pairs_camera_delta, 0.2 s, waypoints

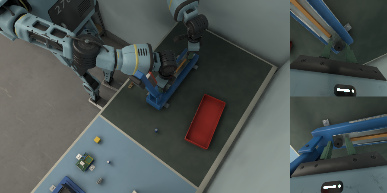R 89 -48 1066, 0 42 91, 58 -74 34, 40. L 229 -223 1134, 4 39 92, 3 -92 39, 40. Base. Camera 1055, -4 -38 -92

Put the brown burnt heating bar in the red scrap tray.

R: position x=+0 y=-2 z=-5 rotation rx=-0.3 ry=-0.2 rz=-0.3 | L: position x=+0 y=-2 z=-6 rotation rx=+0.1 ry=-0.3 rz=+0.0 | base forward=+0 left=+0 turn_left=+0.0
